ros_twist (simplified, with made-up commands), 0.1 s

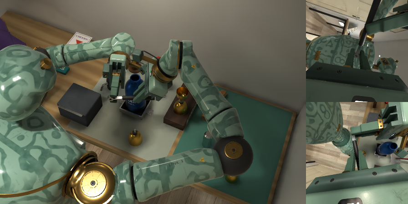R 391 -131 287, -30 44 -85, 83 56 0, 11. L 357 -66 275, -86 -51 0, 3 -5 100, 17. Base. Camera -157 -532 1188, 50 32 -81, 56 -83 2

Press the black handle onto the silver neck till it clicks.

right_twist: {linear: {x: 0.000, y: 0.000, z: 0.000}, angular: {x: 0.00, y: 0.00, z: 0.00}}
right_gripper: {position: 0.000}
left_twist: {linear: {x: 0.000, y: 0.000, z: 0.000}, angular: {x: 0.00, y: 0.00, z: 0.00}}
left_gripper: {position: 0.000}
cmd_vel: {linear: {x: 0.000, y: 0.000}, angular: {z: 0.00}}
